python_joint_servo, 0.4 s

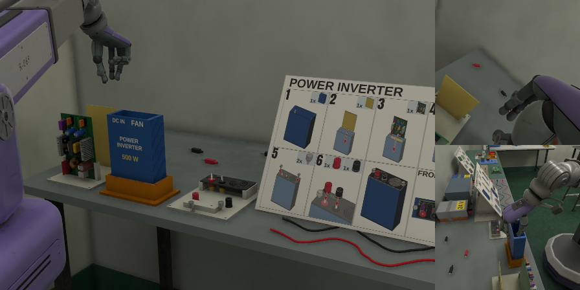R joints -8 98 213 -17 -66 29, 839 74 270, -1 0 -100, 95 -32 0, 22, tips 15 28 122, 23 65 123, 6 65 123, -8 31 78, -18 32 70. Torso joints 628. Base. Camera -546 -453 535, 94 18 -29, 18 -98 -2
arm.servo_j([-0.138, 1.718, 0.213, -0.299, -1.146, 0.503])
arm.gripper.move(0.022)
arm.move_thumb(0.015, 0.028, 0.122)
arm.move_index(0.023, 0.065, 0.123)
arm.move_middle(0.006, 0.065, 0.123)
arm.move_ring(-0.008, 0.031, 0.078)
arm.move_little(-0.018, 0.032, 0.070)
torso.move(0.628)
base.move(0.000, 0.000, 0.000)

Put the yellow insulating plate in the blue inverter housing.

arm.servo_j([-0.189, 1.697, 0.232, -0.354, -1.145, 0.599])
arm.gripper.move(0.019)
arm.move_thumb(0.015, 0.030, 0.122)
arm.move_index(0.024, 0.065, 0.123)
arm.move_middle(0.006, 0.065, 0.122)
arm.move_ring(-0.008, 0.031, 0.077)
